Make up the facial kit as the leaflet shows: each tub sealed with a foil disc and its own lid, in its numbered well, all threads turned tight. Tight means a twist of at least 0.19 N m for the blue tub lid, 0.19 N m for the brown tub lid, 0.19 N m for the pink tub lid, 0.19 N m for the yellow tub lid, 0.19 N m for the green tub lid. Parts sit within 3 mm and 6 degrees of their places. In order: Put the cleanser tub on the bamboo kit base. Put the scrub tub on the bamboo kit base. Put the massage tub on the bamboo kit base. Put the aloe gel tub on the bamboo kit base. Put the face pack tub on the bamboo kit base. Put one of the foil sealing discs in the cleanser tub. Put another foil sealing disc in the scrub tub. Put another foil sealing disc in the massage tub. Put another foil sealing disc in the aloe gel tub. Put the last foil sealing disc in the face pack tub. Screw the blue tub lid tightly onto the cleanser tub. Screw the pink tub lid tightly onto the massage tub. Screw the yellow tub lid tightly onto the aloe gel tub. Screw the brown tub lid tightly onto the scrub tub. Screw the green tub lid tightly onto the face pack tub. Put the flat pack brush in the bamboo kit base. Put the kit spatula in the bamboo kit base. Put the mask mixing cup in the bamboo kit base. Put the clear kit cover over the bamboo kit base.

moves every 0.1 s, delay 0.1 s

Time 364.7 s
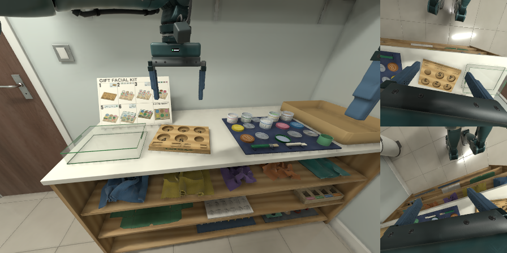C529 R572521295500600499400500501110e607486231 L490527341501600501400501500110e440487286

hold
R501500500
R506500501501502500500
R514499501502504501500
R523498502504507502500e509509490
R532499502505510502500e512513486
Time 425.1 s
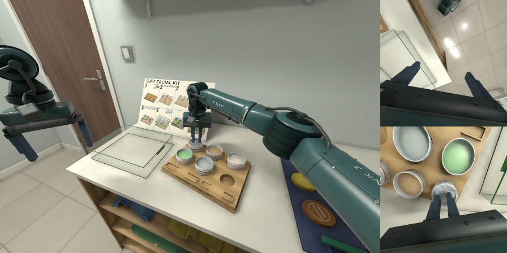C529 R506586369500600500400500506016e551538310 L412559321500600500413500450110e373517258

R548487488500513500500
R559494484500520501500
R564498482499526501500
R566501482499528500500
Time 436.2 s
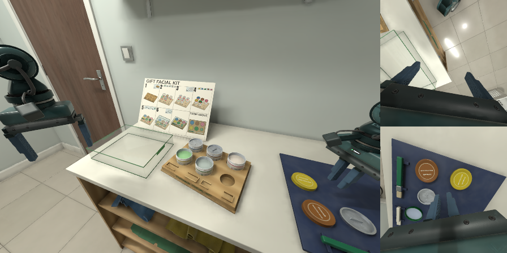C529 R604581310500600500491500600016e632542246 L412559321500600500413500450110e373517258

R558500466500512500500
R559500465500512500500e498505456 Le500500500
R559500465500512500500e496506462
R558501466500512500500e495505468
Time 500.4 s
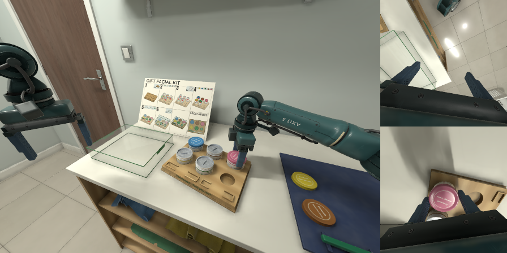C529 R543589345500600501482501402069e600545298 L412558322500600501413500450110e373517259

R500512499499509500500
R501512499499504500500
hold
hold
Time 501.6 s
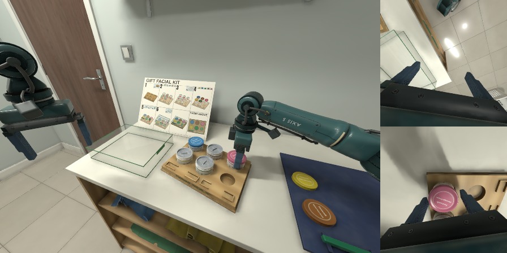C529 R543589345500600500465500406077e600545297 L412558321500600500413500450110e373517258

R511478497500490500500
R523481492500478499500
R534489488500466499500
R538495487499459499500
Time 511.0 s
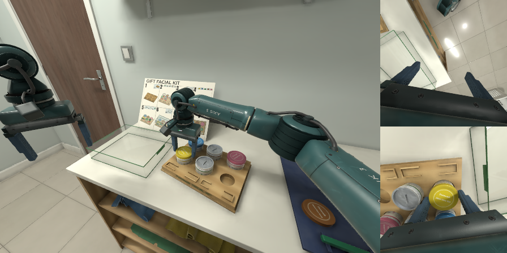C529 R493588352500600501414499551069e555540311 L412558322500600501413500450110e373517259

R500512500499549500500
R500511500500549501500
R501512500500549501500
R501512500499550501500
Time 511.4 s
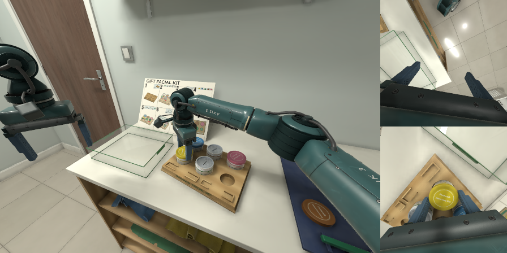C529 R493588352500600501466499594069e555540311 L412558322500600501413500450110e373517259

R501512500499550500500
R501511500499549500500
R501512500499549500500
R501512500499549500500
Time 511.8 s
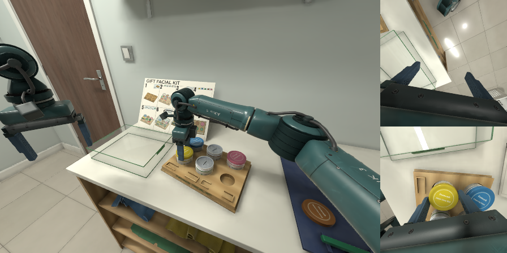C529 R493588352499600501535500594069e555540311 L412558322500600501413500450110e373516259

R501512499499549500500
R501512499499550500500
R501512499499550500500
R501512499499549500500
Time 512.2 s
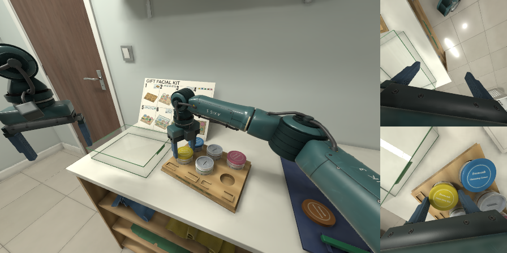C529 R493588352500600501587500549069e555540311 L412558322500600501413500450110e373516259

R501512499499549501500
R500512499499549501500
R500512499499550501500
R501511499499549501500
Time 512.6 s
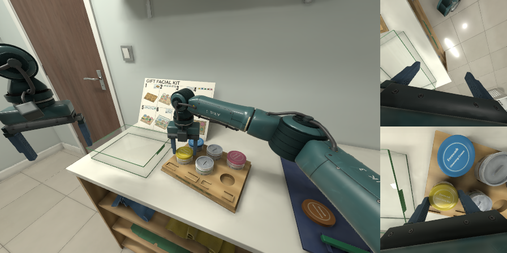C529 R493588352500600501598500481069e555540311 L412558322500600501413500450110e373516259

R501511499499549500500
R501512499499549500500
R500512499499549500500
R500512499498549500500
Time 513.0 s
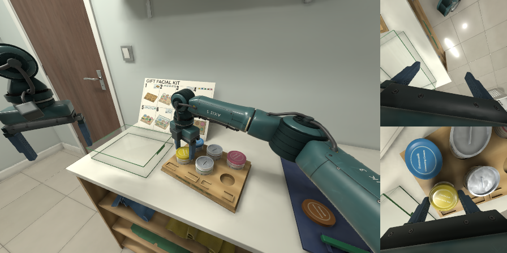C529 R493589352500600502563501422069e556541311 L412558322500600501413500450110e373516259

R500512499498549500500
R500512499499549501500
R500512499499542501510
R500512500499524500500
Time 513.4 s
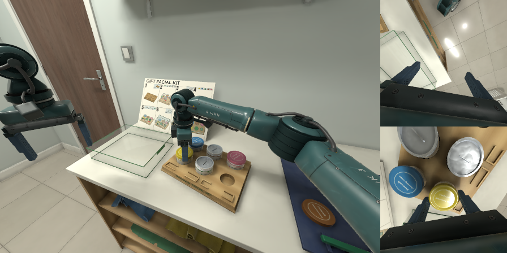C529 R493589352500600501499501400069e555541311 L412558322500600501413500450110e373516259

hold
R500497499500501500500
R500495499500493500500
R500493500500475500500
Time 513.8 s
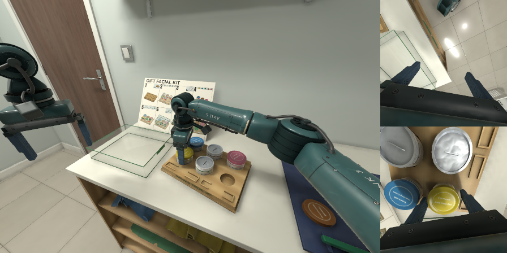C529 R493591351500600500477500403079e555542311 L412558322500600500413500450110e373516258

R500493500500458500500
R500495500500451500500
R500498501500451500500
R500500501500451500500
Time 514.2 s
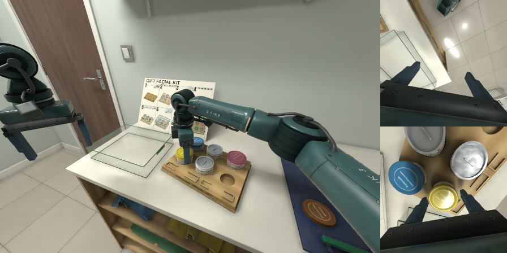C529 R493589351500600500527500404079e556541311 L412558321500600500413500450110e373516258

R500500500500451499479
R500500500500464499500
R499500500500484500500
hold
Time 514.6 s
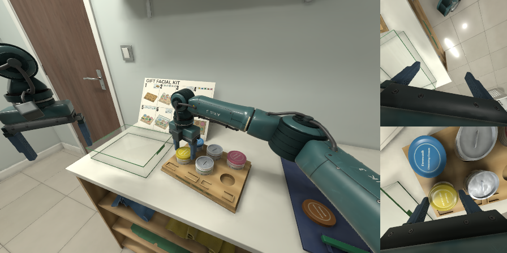C529 R493589352500600500579500439069e555540311 L412558321500600500413500450110e373516258

R500502500
R500505500
R500508500
R500510500
R500511500
hold
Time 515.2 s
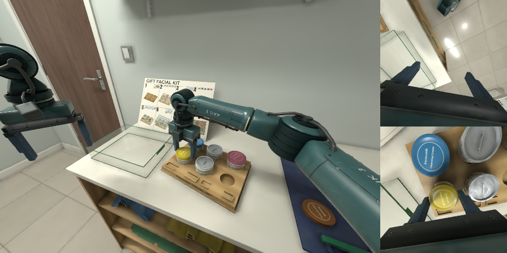C529 R493589352500600500581500442069e555540311 L412558322500600501413500450110e373516259

R500512500
R500512500500509500500
R500512500500521500500
R500512500500529501500
R500512500500531501500
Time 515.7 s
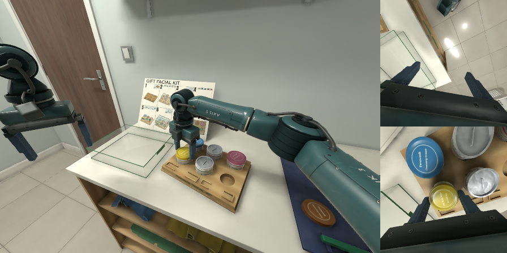C529 R493589352500600501569500428069e555540311 L412558322500600501413500450110e373517259

R500512500500535501500
R500512500499540500500
R500512500499541501500
R500512500500538501500
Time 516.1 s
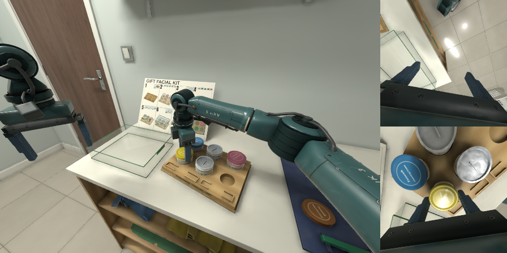C529 R493589352500600500525500403069e555541311 L412558322500600501413500450110e373517259

R500512500500534500500
R501512500499529500500
R501512500498520500500
hold
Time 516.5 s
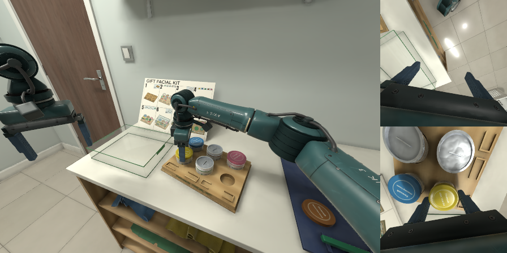C529 R493589352499600502482502402069e556541311 L412558322500600501413500450110e373516259

hold
R502506499
R502502499498502499510
R502501499498502499508
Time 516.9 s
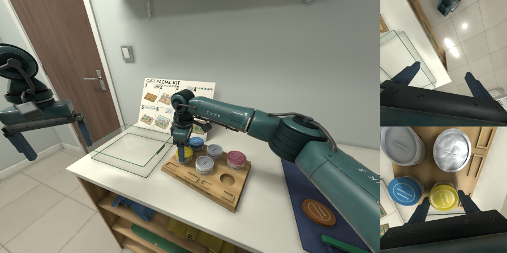C529 R493589352499600501479501402069e556541311 L412558322500600500413500450110e373516258

hold
hold
R500498500500500500500
R501489499
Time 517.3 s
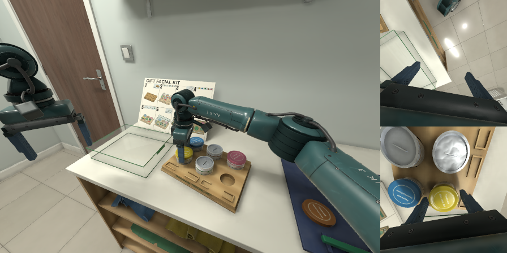C529 R493589351500600500477500403077e555541311 L412558321500600500413500450110e373516258

R506480499500498500504
R521478497500490500500
R539484496500480499500
R555491494500467499500
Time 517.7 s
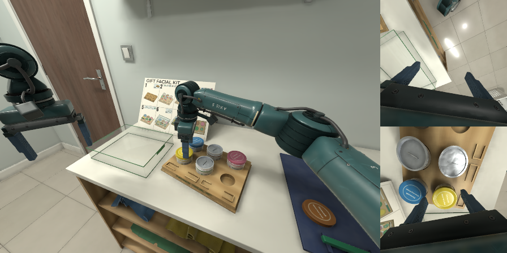C529 R499582351500600500487500401081e559538310 L412558321500600500413500450110e373516258

R563497493500456499500
R567500492500452499500
R568500492500451498500
R568500492499451498500
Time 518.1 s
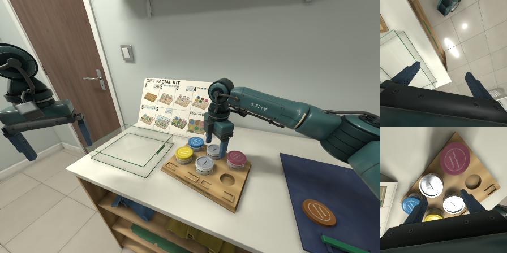C529 R525580348501600501546501411081e582538306 L412558321500600500413500450110e373516258

R567501492499450498500
R567501492499450499500
R567500492500451499500
R565500492500452499500
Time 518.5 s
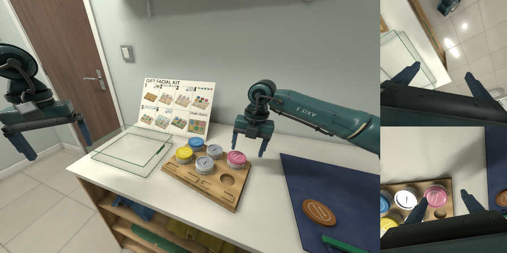C529 R553580344501600501593500463081e603540294 L412558321500600500413500450110e373516258

R562500493499454499500
R554500494499464499500
R544500495500475499500
R532501496500485499500
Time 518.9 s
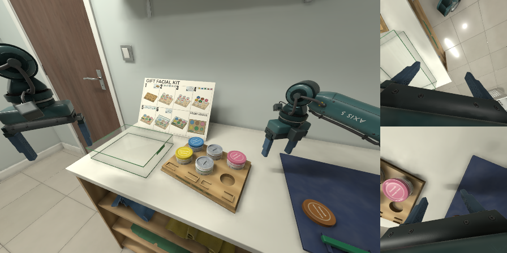C529 R577580341500600502598499520081e617541281 L412558321500600500413500450110e373516258

R521500497
R511500499
R504500500500500500500
hold
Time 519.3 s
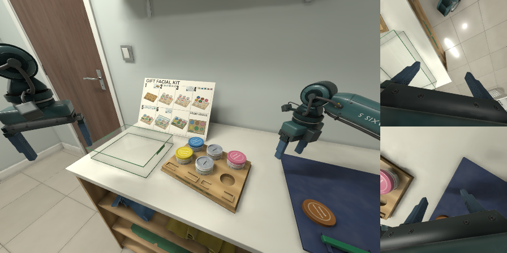C529 R585580340501600502596499529081e620542276 L412558321500600500413500450110e373516258

hold
hold
hold
R499500500
hold
R499500500
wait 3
B500502497
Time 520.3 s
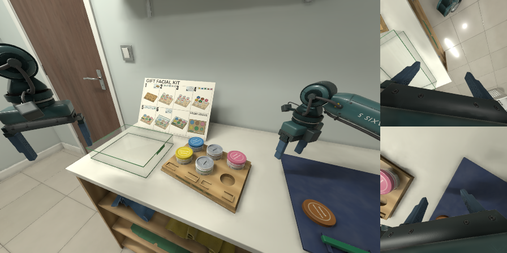C529 R585580340501600502596499529081e620542276 L412558321500600500413500450110e373516258

B498507490
B497514479
B495521467
B494527458
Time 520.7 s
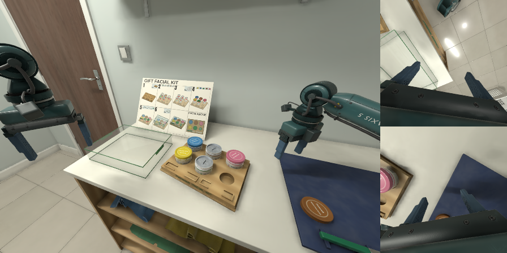C529 R585581340501600502596499529081e620542276 L412558321500600500413500450110e373516258

B493531452
B493534448
B493535445
B493534446
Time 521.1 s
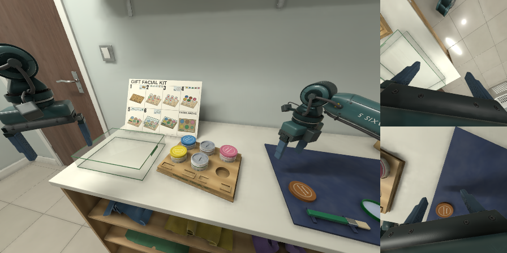C529 R585580340501600502596499529081e620542276 L412558321500600500413500450110e373516258

B493532451
B494527458
B495521467
B497514477
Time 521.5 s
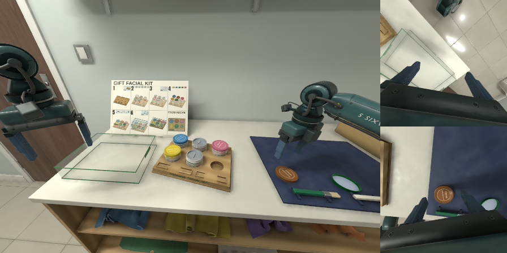C529 R585580340501600502596499529081e621542276 L412558322500600500413500450110e373516258

B499507488
hold
hold
hold
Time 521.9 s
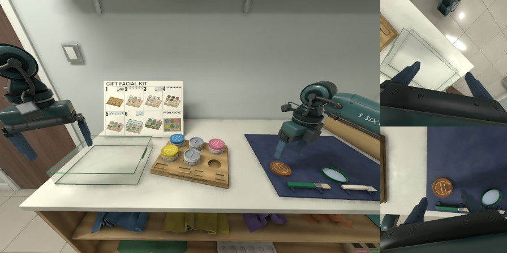C529 R585580340501600502596499529081e620542276 L412558321500600500413500450110e373516258

hold
hold
R499510500
R498520499
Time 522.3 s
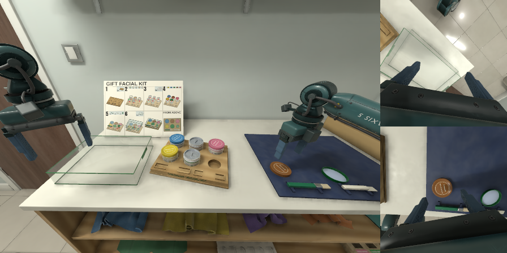C529 R585581341501600502596499529081e620542276 L412558321500600500413500450110e373516258

R498527499499500500500
R498529499499500501500
R499526500499500501500
R499521500
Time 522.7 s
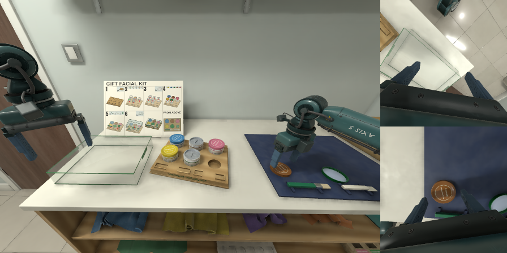C529 R584592340500600500596500529081e621545276 L412558321500600500413500450110e373516258

R499516500
R500512500
R501507500
hold
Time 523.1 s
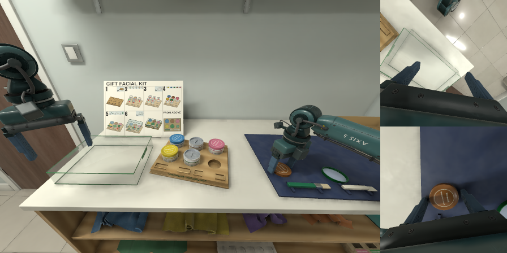C529 R584598340500600500596500529081e621548275 L412558321500600500413500450110e373516258

hold
R500500500500500500477
hold
hold
hold
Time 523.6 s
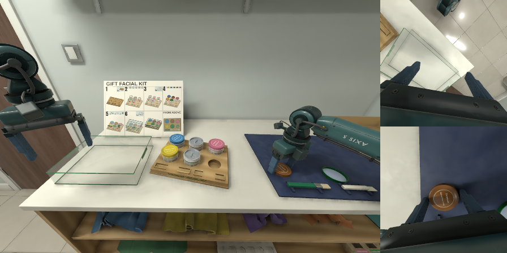C529 R584598340500600500596500529072e621548275 L412558321500600500413500450110e373516258

hold
hold
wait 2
R500487500
R498474500500496500500
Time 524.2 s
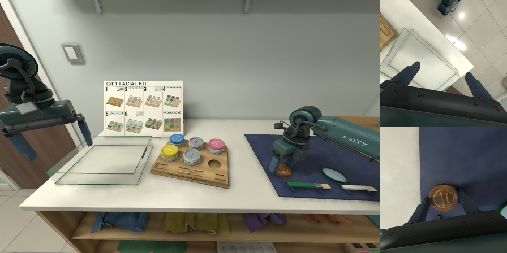C529 R584598340500600500596500529069e621548275 L412558321500600500413500450110e373516258

R491463503500484500500
R483461506500471499500
R473467510500460499500
R466478512499455499500
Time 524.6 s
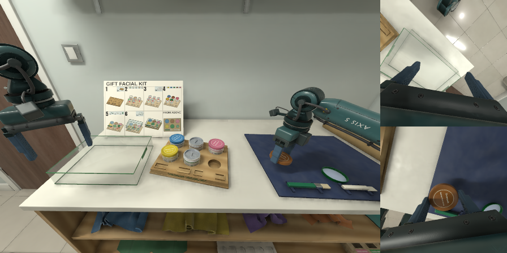C529 R579583342500600500584500555069e619544279 L412558321500600500413500450110e373516258

R461487514499453500500
R459491515500452500500e475492525
R459493516501452500500
R459493516500453500500
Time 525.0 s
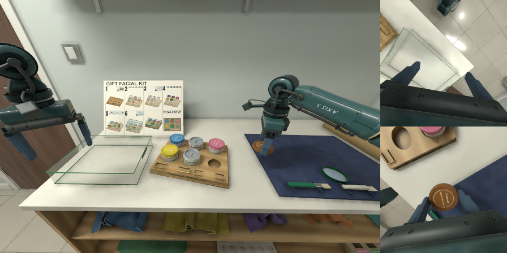C529 R563577348500600500530500595069e609540290 L412558321500600500413500450110e373516258

R458494516500452500500
R459494515500452500500
R459493515501452500500
R459493516501453500500
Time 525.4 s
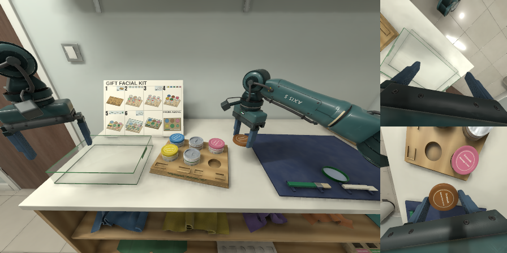C529 R546574354500600499463501593069e596537299 L412558321500600500413500450110e373516258

R459494516501452500500
R459494516500452499500
R459494515500452499500
R458493515500452500500
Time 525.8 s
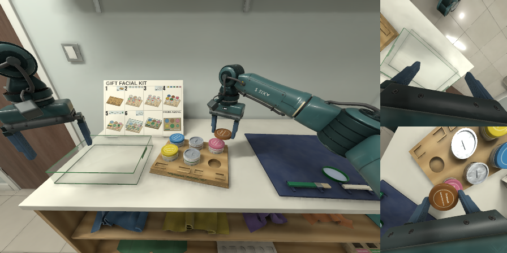C529 R529572361500600499412501548069e579535306 L412558321500600500413500450110e373516258

R458494515501453500500
R459495515501456500500
R463499514500466500500
R469504512500477500500
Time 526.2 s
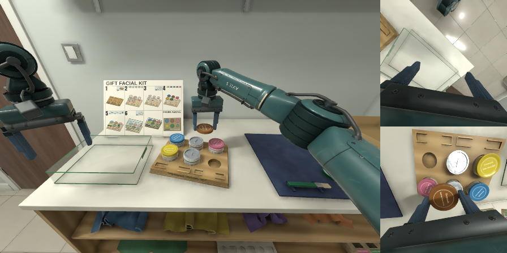C529 R511569367500600500401500486069e559531310 L412558321500600500413500450110e373516258

R480510508501489500500
R492512504501496500500
R499509501
R500504501
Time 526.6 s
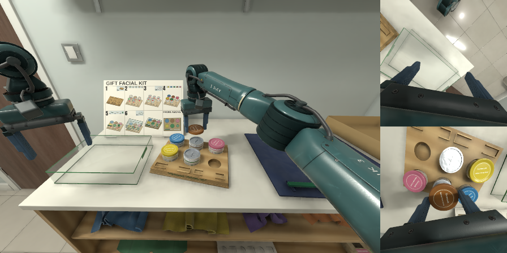C529 R505573370500600500404500471069e546531309 L412558321500600500413500450110e373516258

hold
R500500500
hold
hold
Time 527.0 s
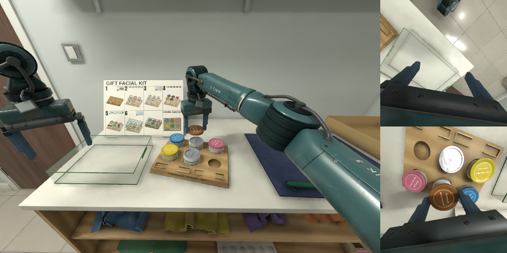C529 R505573370500600500404500471069e546532309 L412558321500600500413500450110e373516258

hold
hold
R502512500503500502500
R503524500505500504500
R505529500506500505500
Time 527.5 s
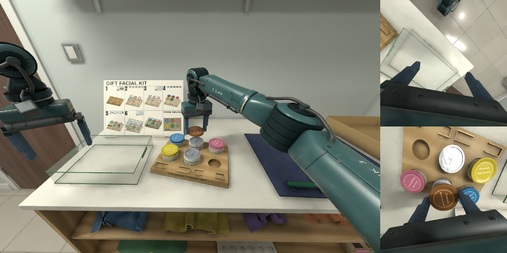C529 R505577370499600503404500471069e548533310 L412558322500600500413500450110e373516258

R503523501505500504500
R501515501
R500508501
R497504502
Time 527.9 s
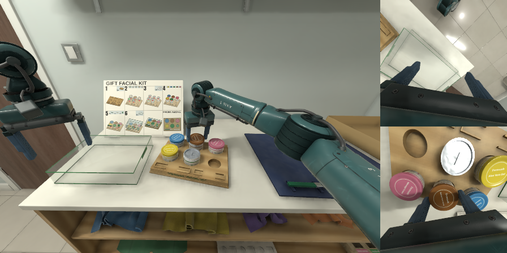C529 R506585370494599508404497471069e559539310 L412558321500600500413500450110e373516258

R496502503
R497501502501500497500
R499501501502500494500
R500502502500500494500
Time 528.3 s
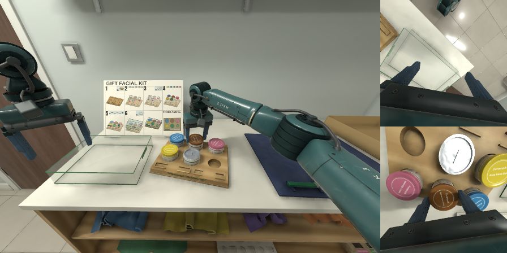C529 R505586371497600509404500471069e556540311 L412558321500600500413500450110e373516258

R501501502498501497500
R502502502495500500500
R501503501492500501500
R500503500494500501500
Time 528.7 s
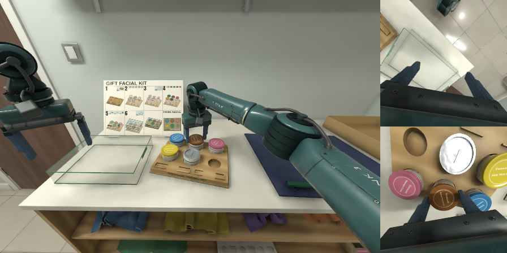C529 R505587372501600504404502471069e551539310 L412558322500600500413500450110e373516258

R500502500
hold
hold
R500502500500503500500
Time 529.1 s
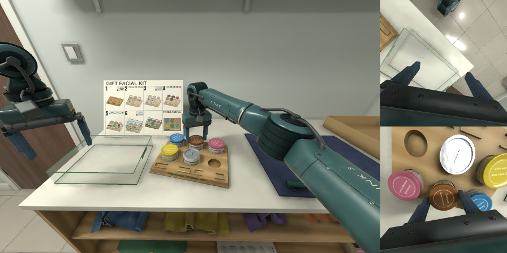C529 R505587371500600500404500471069e548539310 L412558322500600500413500450110e373516258

R500504500500520500500
R500507500500537500500
R500509500500547500500
R500510501500549500500
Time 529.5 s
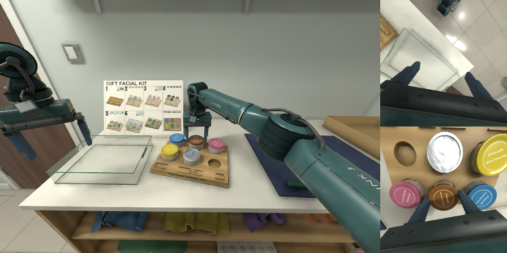C529 R505587372500600500400500505069e548539310 L412558322500600501413500450110e373516259

R500511501499549500500
R500512501499549501500
R500512501500549501500
R500512501500549501500
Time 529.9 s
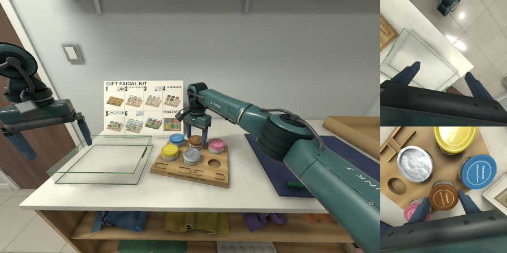C529 R505587372500600501427500568069e548539311 L412558322500600501413500450110e373516259

R500512501499549501500
R500512501499549501500
R500512501500549500500
R500512501500549500500
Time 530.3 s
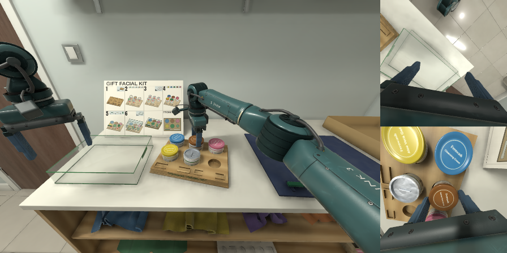C529 R505587372500600500488500599069e548540311 L412558322500600501413500450110e373516259

R500512501500549500500
R500512500500550500500
R500512500500549500500
R501512500499549501500
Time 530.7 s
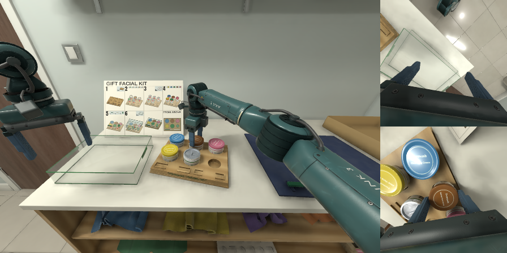C529 R505588372500600501555499584069e548540311 L412558322500600501413500450110e373516259

R501512500499549500500
R500512500499549500500
R500512500499550500500
R500513500499549501500
